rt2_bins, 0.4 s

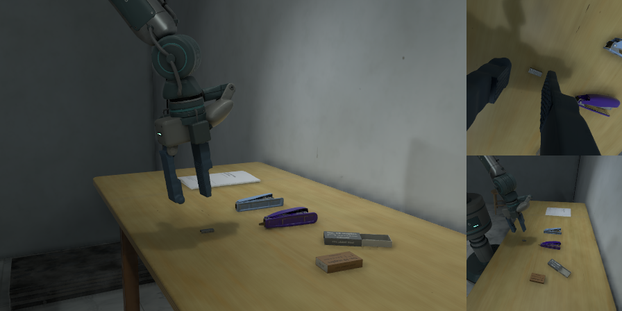R 563 244 78, 11 14 -98, 62 77 18, 42. Camera 897 -494 285, -34 92 -17, 94 34 0

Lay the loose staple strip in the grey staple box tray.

0 141 129 108 134 123 100 135
